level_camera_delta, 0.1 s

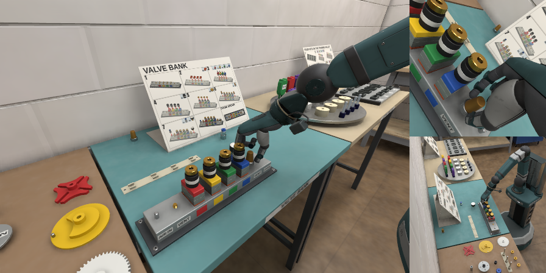R 118 299 433, 0 100 0, -85 0 53, 11, tips 9 29 125, 22 65 125, 6 45 69. Base. Camera 360, -1 47 88, 100 2 0

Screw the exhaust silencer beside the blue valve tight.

R500500500500500500490t492507500i507493500m500500499 B500500500
